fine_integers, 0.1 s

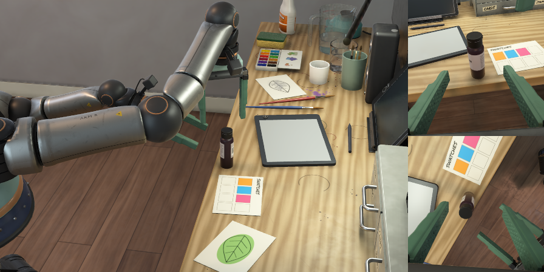R 556 -268 161, 1 0 -100, -88 47 -1, 80. L 547 -186 77, 54 -76 -38, -82 -58 0, 80. Camera -261 -1199 837, 55 67 -51, 77 -64 -1
55585,-26751,16103,-16197,26874,-89,7963,54733,-18615,7685,20018,-10307,13432,8000

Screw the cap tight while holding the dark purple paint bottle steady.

54788,-27263,16099,-16194,26892,-23,7963,54342,-18034,7924,20007,-10347,13392,8000
